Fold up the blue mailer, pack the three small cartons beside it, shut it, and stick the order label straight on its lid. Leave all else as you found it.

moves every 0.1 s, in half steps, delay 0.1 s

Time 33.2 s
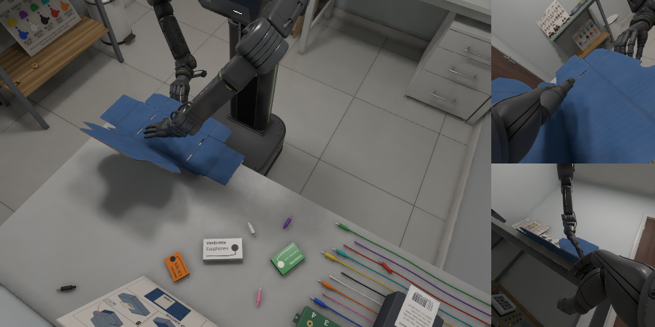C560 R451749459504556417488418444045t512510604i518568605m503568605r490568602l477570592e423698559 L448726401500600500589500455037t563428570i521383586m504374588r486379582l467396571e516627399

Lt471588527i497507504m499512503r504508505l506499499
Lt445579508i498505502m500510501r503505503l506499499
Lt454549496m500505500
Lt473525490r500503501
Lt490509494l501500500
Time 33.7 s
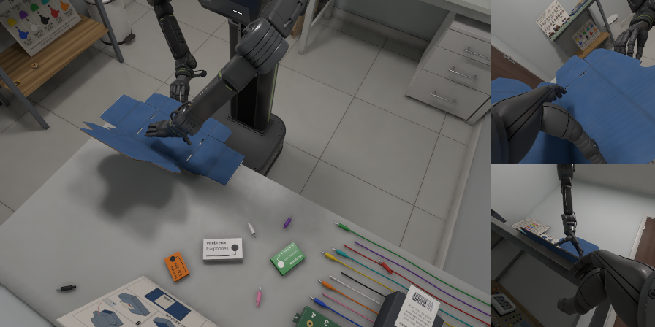C560 R451750459504556417488418444045t512510604i518568605m503568605r490568602l477570592e423698559 L448726401500600500589500455081t518528593i518390590m503389591r489387587l473395569e516627399

Lt498504497
R501500498 L501500503t497498501i500504503m500504503r500505503l501502503
R501500491 L501508503t498492506i500509507m500510507r500510508l502507508
R499500481 L501516503t498489508i500512509m500513509r500512509l502509510
R499498474 L502522501t500490506i500512508m500512508r500511508l502510509
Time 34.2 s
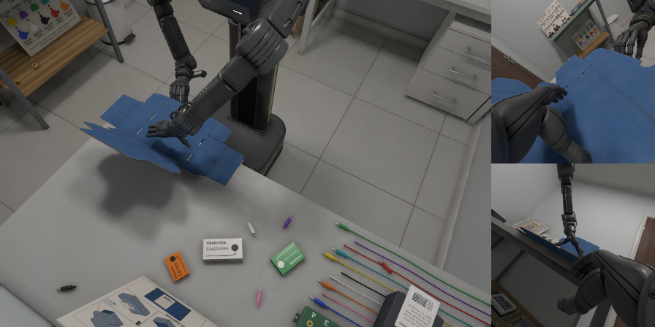C560 R451750458504556417488418444045t512510604i518568605m503568605r490568602l477570592e423698558 L448727402500600500589500455081t513525595i518397596m503397597r489397594l475400576e516628398

R500498472 L502522501t500494504i500512508m500512508r500512508l501511509
R499498469500502500500 L502522501t500496502i500510506m500507504r500505503l500506505
R499498469 L501520503500502500500t500496502i500505503m500505503r500506503l500505504
R499498469 L502518501t500495503i500504502m500503502l500503502
R498498471 L502518501t500493504
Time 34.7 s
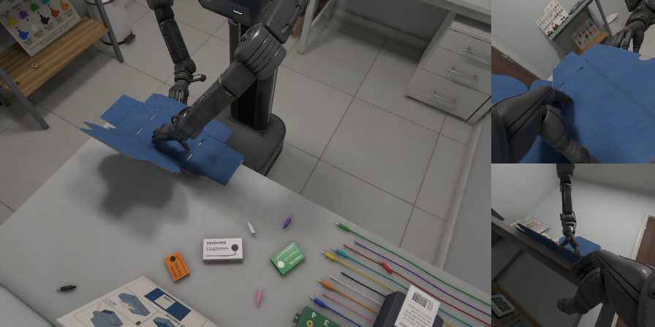C560 R450750452503556417487418444045t512510604i518568605m503567605r490568602l477570592e424701555 L448732402500600500589500454081t513516600i518410604m504409604r489408601l476411585e515632398

R498498471 L503520502t500497501i500506502m500503501
R499494474 L503524502t500483503i500511503m500508502
R502470485505498499500e493496505 L502522501499500497500t500478502i500513503m500510502
R504444498508498498500m501501500e488482530 Lt500500501i500497499m500502502
R502424504513496498500 Lt500499500i500497499m500499500
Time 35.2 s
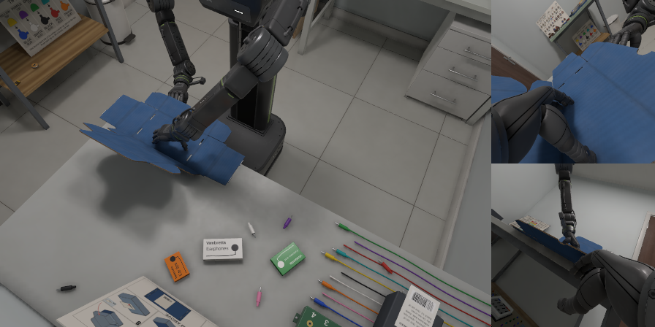C560 R450746448504557418487419443044t512510604i518568605m503566605r490568602l477570592e424701554 L448732402498600500589502454081t513510603i518416606m504409604r489409602l476412586e516634398

R500412500514494496500 L503522502t500495501i500499500m500501500
R494410490514492496500m500504499 Lt500492502i500503501m500502501
R489414480515492497500m500505499 Lt500491502
R483430474515494497500r500501500e555506529 Lt500487503i500505501m500503502
R480444470514494499500m500502500r500503500 Lt500484503i500506502m500504502
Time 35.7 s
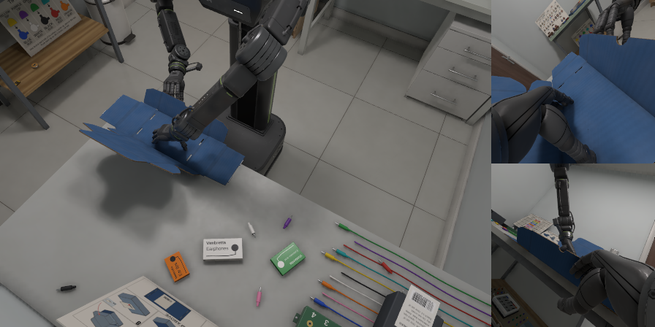C560 R449731446508566425487426434045t512510604i518568605m504568604r490566602l477570592e427698563 L448732402499600500589501454081t513510603i518414605m504409603r489409602l476412586e516634398

R481454468512494500500e491502488
R482460467513492501500m500501501e422486462 Lt501486503
R475468456521492500500m500500501r499505500e361466425 Lt501489503i500503501m500505503
R463478444530492501500m500499500 Lt501492502i500501500
R453494434537492500500r499504500 Lt501495502i501500500m500504502
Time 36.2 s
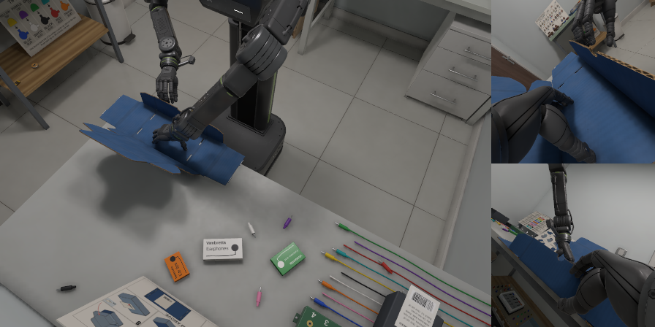C560 R445722439512573433490433426045t512510604i518568605m504569605r489567602l478568592e414695554 L448732402498600500589501455081t512508604i517415605m503409604r489409602l476412586e516634398

R448508431538492501500m500499500l499503499 Lt500497501i500499500m500503502
R456512447530494504500r500504501l498503499 Lt500498501i500498500m500502502
R470510469l499501500 Lt500499501i500498500
hold
Rr499505501 Li500498499
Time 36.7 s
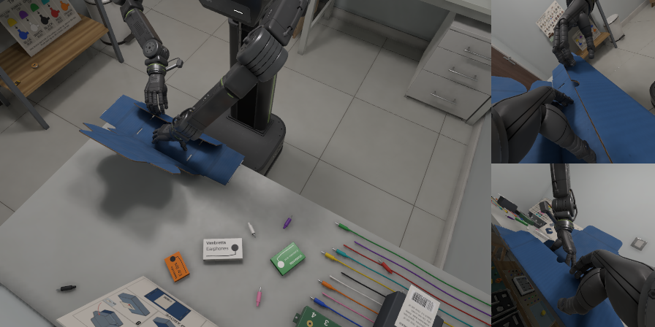C560 R439723430514583446494446416045t512510604i518568605m504568605r490568602l476571592e398688538 L448732402498600500589502454081t512509604i517414605m503409604r489409602l476412586e516634398

hold
Lt500499501
R493506496503500499500
R487520483504500500500e484488475 Lt501500500i500499500
R478536469507500500500r498503500e478484458
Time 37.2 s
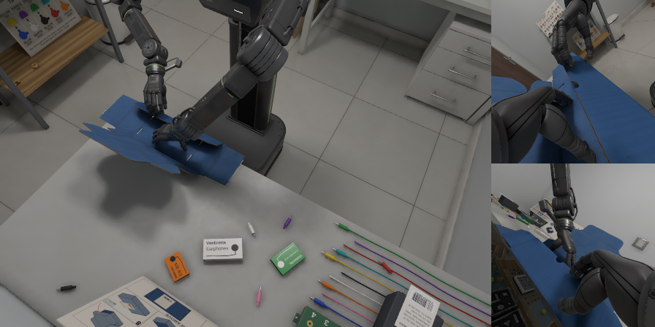C560 R439723430514584447495447415045t512510604i518568605m504568605r490568602l476570592e397687537 L448732402498600500589502455081t512509604i517412604m503409604r489409602l476412586e517634398

R477542471r498504500e480486459
R483542481507500500500
R487542490
R490544494r497506503
R491544492 Lt502501500
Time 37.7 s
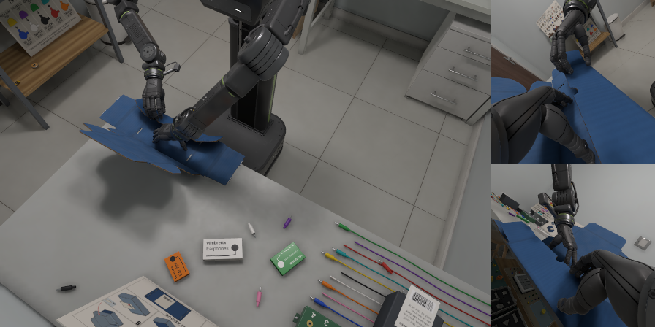C560 R437726428514583447496447416046t512510604i518568605m504570605r491569600l476570592e395686534 L448732402497600500589502455081t511509603i517411604m501409604r489409602l476412586e516634398

R491538492m499497500r496504504 Lm502501501
R496516500508502498500m499495500
R504492509505502496500r496502504
R516480528496504495500 Lt502496501i500502501m502502502
R529476546484506495500m500500501r495499502 Lt501492502i500504501m501503502
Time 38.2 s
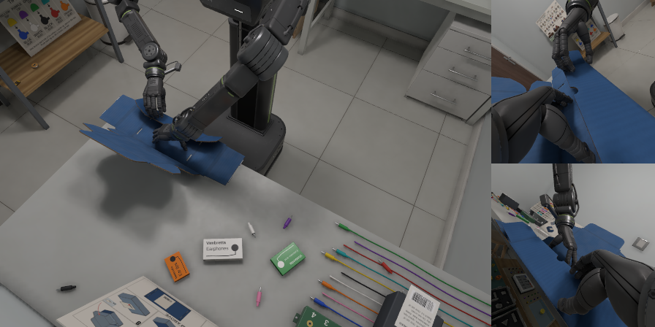C560 R438725430513583445495446416044t512510604i518568605m503566605r489571603l476570592e395686536 L448732402498600500589502455081t512510603i518412604m503410603r489409602l476412586e516634398

R539488564474508497500m500501500 Lt500491502
R547504575469510498500r498499501e589544606 L504520500t500492502
R548524576469510498500r498499501e609546611 L504508500t500494501i500501500
R543534573472508500500r499499500e606534600 L504494500t500496501m500502502
R518500549472508512500r500499500e568512571 L504480500t500498501i500499500
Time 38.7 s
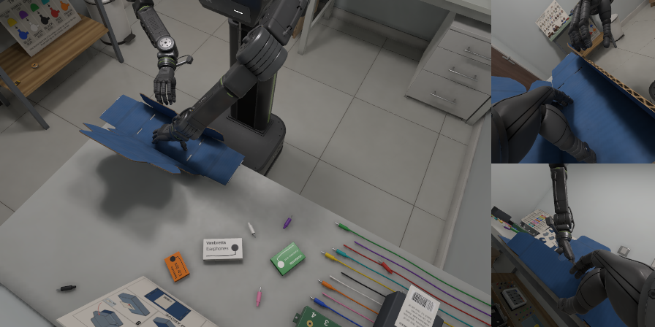C560 R447724443511570430489431429045t512510604i518568605m503567605r485571605l476570592e410693554 L448732402499600500589501454081t512508604i517413605m503409604r489409602l476412586e516633398

R492448523471506523500r502499499l501500500e524494542 L504466500501498498500
R469402501468506532500r503499498 L509462501506488506500t500501500m500503500r500503500l500502501
R456378488466506536500 L515468497511478513500t500503499i500499500m500499500r500501500l501500500
R450370478463508536500r502499499 L521478496517468519500m500499500l500499500
R448368475463508536500m500501500 L522486494520462521500
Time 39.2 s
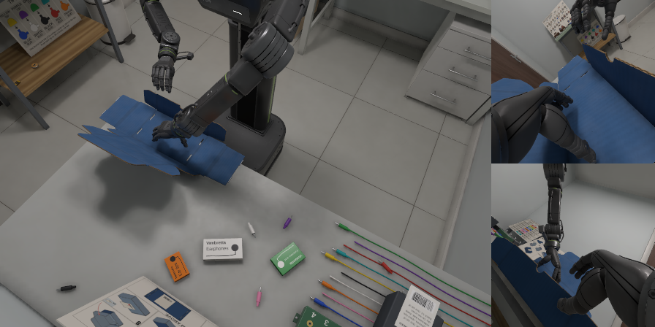C560 R440708443496555416502416445045t512510604i518568605m503567605r488569602l477570592e410690560 L449726402494600505593507463081t513509604i517412605m503411605r489411602l477412586e523630396

R447368472463508536500 L522490494522460522500r500499500
R445368471466506536500i500501500 L518492497522458522500
R445368468466506536500 L514492499520456521500
R446378469468506532500 L511494502517458519500
R462414478
